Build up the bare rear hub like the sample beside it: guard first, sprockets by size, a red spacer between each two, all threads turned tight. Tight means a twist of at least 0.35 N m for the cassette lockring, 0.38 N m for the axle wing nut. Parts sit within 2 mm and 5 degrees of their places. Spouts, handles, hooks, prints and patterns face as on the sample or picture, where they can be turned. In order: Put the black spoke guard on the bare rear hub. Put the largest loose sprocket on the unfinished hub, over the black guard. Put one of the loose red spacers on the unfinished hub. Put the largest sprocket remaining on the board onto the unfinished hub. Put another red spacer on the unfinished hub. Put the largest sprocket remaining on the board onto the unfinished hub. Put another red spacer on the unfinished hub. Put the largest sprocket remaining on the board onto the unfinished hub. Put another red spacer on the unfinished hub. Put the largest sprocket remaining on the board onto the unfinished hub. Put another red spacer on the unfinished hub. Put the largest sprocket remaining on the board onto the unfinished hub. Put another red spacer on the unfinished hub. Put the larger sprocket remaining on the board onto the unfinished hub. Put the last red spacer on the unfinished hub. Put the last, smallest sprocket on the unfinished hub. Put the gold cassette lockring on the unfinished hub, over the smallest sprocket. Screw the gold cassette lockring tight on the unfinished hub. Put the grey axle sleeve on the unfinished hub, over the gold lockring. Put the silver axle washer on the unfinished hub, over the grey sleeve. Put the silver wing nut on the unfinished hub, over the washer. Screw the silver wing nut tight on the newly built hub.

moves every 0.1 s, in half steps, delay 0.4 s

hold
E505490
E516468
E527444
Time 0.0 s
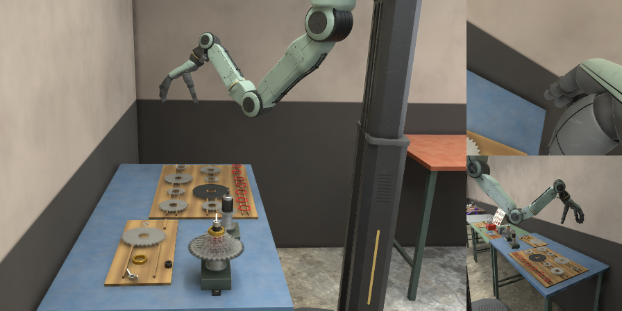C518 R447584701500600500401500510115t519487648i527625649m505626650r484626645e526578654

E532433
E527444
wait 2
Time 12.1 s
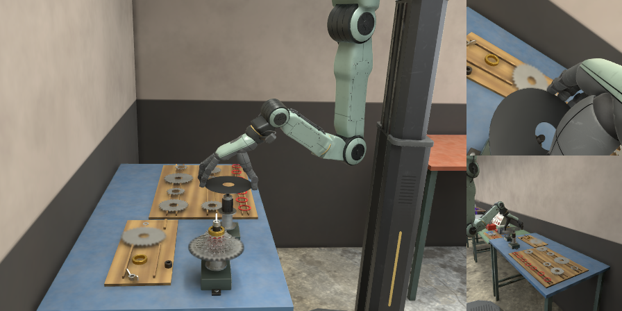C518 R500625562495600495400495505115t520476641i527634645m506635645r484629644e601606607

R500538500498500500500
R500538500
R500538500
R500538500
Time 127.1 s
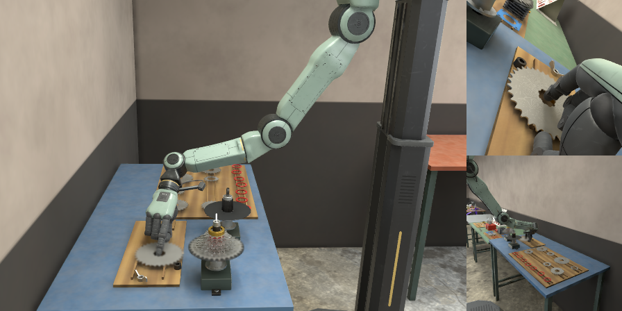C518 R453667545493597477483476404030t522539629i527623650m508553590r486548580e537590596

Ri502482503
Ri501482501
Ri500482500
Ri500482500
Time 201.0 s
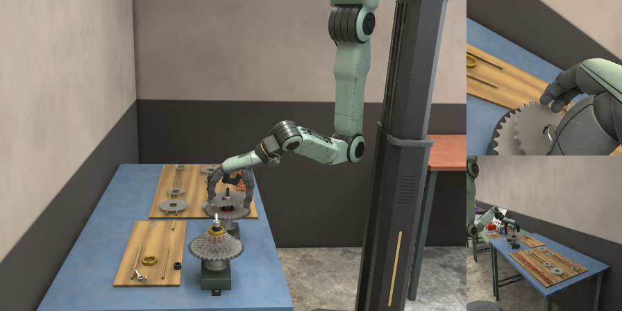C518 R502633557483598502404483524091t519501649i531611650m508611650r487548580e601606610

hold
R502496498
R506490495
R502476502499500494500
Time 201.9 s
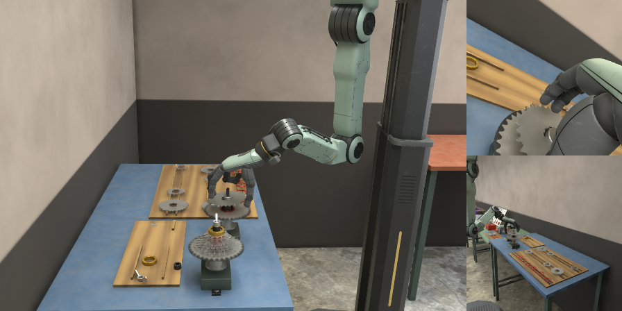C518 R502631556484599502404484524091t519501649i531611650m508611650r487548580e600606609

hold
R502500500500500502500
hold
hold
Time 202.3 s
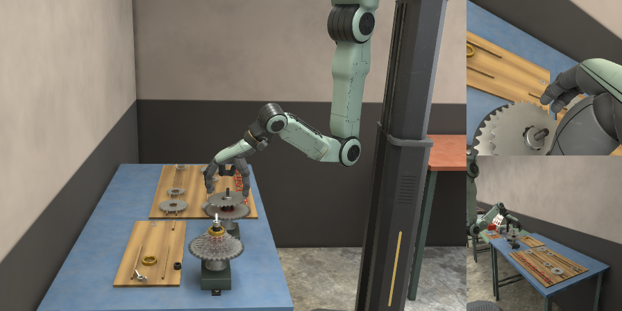C518 R500628563501600500403501524091t519501649i531611650m508611650r487548580e595606604

hold
Rt500494500i500507498m500503499r500500501
Rt499480496i499523491m499515495r499501515
Rt499467489i497531486m498529488r497529546
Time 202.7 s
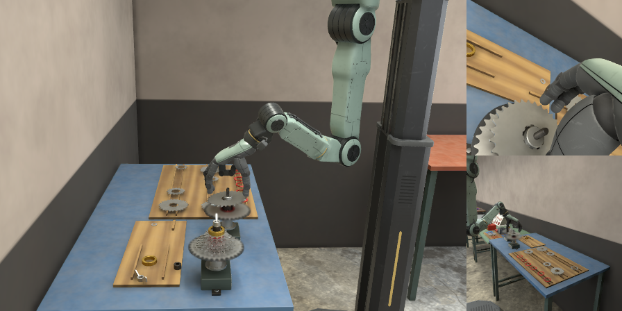C518 R501628563500600500403500523091t519501649i531611650m508611650r487548580e596606604

Rt502464480i497535479m497537481r496582550
Rt501474481m498526485r498602524
Rt499486488m499514490r500576497
Rt499491491m500507494r502529490
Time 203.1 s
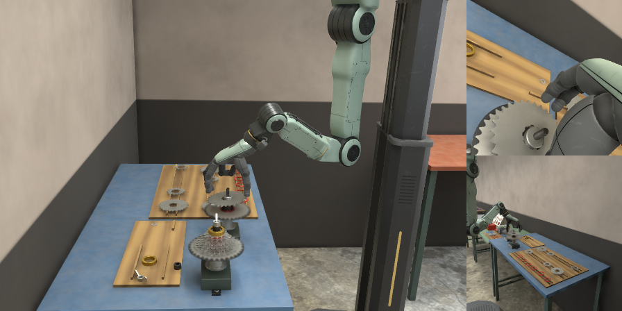C518 R500628563500600500403500524115t519489647i530626645m508621647r486548590e596606604

Rt500498496i500501499r501511493
Rr500506496
Rt500502500i500498502m500498502r500501501
R500506500t500505504i500495505m500494506r500494506
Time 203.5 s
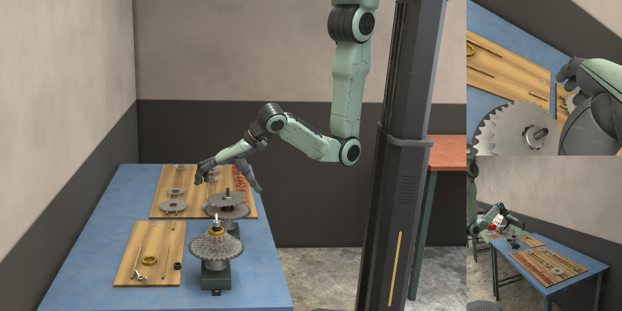C518 R500628563500600500403500524115t519457628i528654627m505653630r483649627e596606604

R500512500t500507508i500491508m500491509r500490509
R500514500t500510509i500490509m500489509r500489509
R500512500t500512509i500489509m500489509r500489509
R500512500t500511507i500489509m500489509r500489509
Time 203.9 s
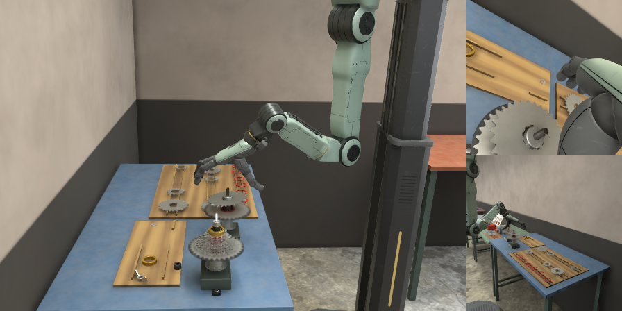C518 R500628563500600500403500524115t519457626i528655627m505656627r484655623e596606604

R500514500i500488508m500489508r500490507
R500514500t500504502i500495503m500495503r500496503
R500512500t500503501i500495502m500496502r500497502
R500512500t500503501i500498501
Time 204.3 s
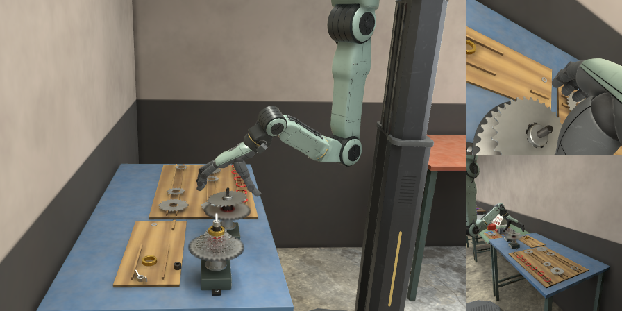C518 R500631563500600500403500523115t519470637i528642638m506642640r484641636e597606605

R500512500t500502502i500501500m500499500
R500508502t500504500i500495502m500496501
Rt500496498i500501500m500499501
R500500500t500501501i500499501
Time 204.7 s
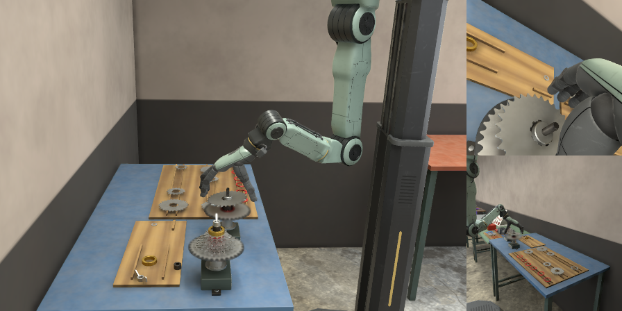C518 R500634563500600500403500524115t520477641i527633644m506634645r484634641e598606605

Rt500510504i500497501m500499500
Rt500500501i500499501m500499501r500498501
R500502500t500500501i500497502m500495503r500495503
R500504500t500500502i500498502r499495503
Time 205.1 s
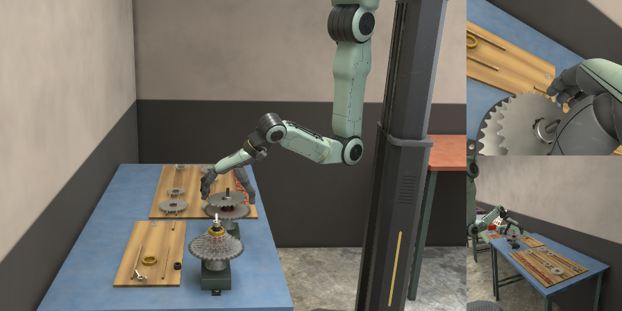C518 R500636563500600500403500524115t520480642i527630645m506631646r484633642e598606606

R500504500t500505503i500495503m500495502r499495502
Rt500507503i500495503m500496501r500496501
Ri500498500m500499500r500495500
Rt500505501i500498500
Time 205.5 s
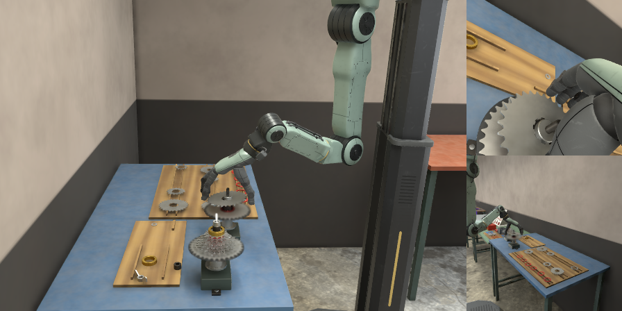C518 R500636563500600500403500524115t519481644i527630646m506630648r484631643e598606606

hold
Rm500499500
R502502500t500502501m500498501
R502502500500500504500m500499500
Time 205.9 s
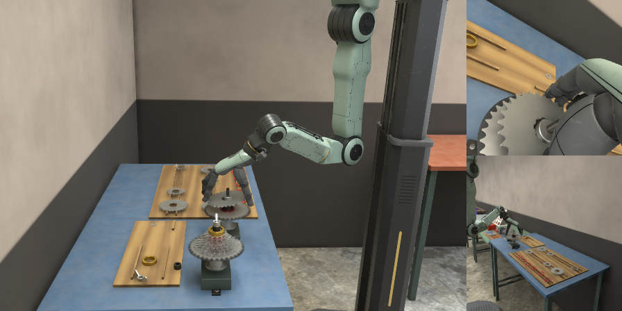C518 R500636563500600500403500524115t519484647i527626649m506626650r484625645e599606606

R504500500499500508500t500502500i500501499m499500500
R504502500499500510500t500504501
R504502500499500510500t500504501
R504502500499500510500
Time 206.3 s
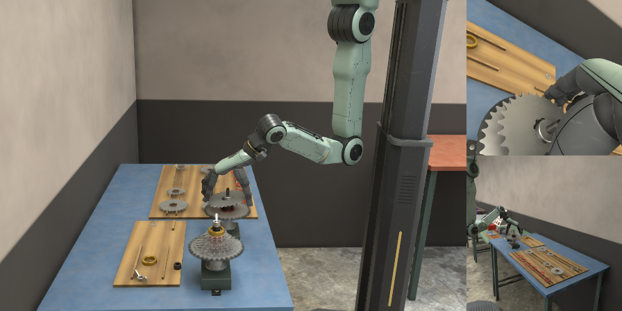C518 R500636563500600500403500524115t520486647i527625649m506626649r484622645e599606606

R504502502499500512500t500501500
R504502502499500512500m501500500
R504502500499498510500
R502500500499498506500t500504502i500499500m500495500r500497500
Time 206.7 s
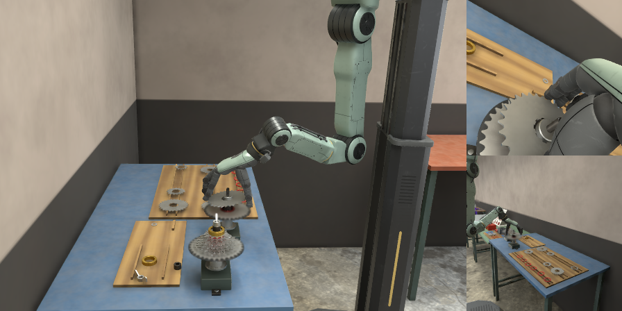C518 R500636563492600499403492524115t519487647i527625649m505626649r484622645e603606609

R500500500t500502502i500501500m500497501r500502500
Ri500503499
Rt500502501i500504499m500501500
R496500500i500503499
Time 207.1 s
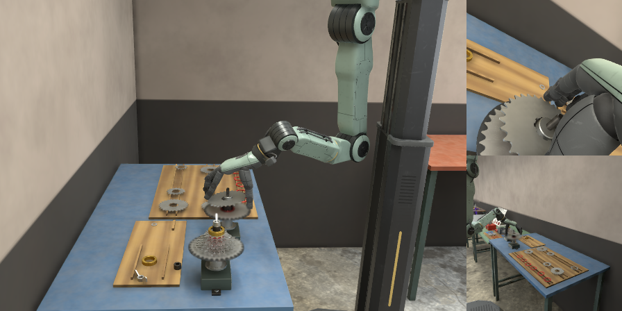C518 R501637563484599499404484523115t520488647i527621650m505626649r484622645e607605613

R496494500501496494500
R496488500501490486500
R498482500500488482500t500504501
R500482500502488484500
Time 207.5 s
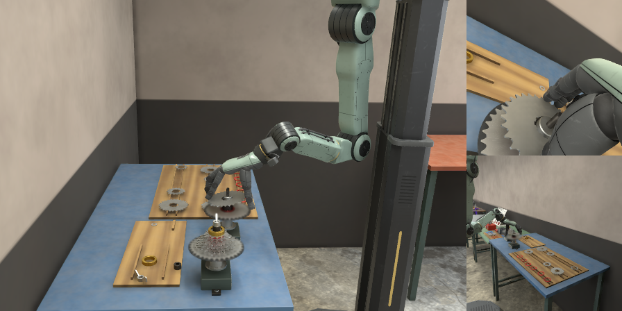C518 R502636562483599498404484523115t519485647i527621650m505624650r484624645e607605613

R500484500502488484500t500501500
R500484500500488484500t500498499
R500482500500488484500
R500486500502488484500
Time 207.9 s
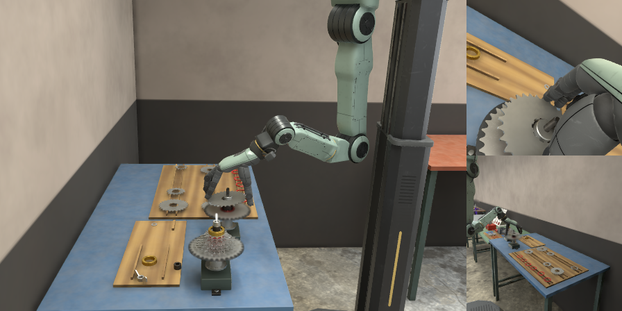C518 R501634563492600498402492517114t520489648i527621650m505624650r484624645e604605610

R500490500
R500496500500498496500
hold
hold
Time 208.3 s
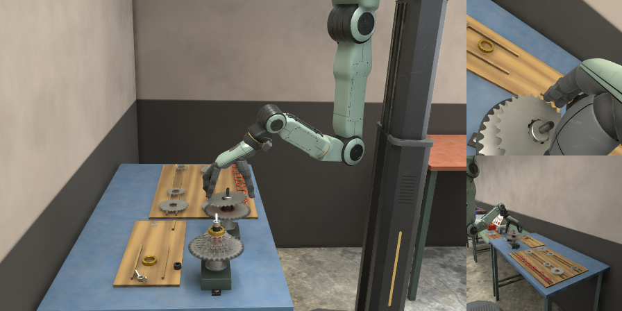C518 R502630563504600499400504507114t520489648i527621650m505624650r484624645e598606605

R482502502t500505501i500501499m500498500r500498500
R466502501t500509501i500498499m500495500r500494500
R466504501t500509501i500495499m500494500
R474504501i500495498m500494500r500494500
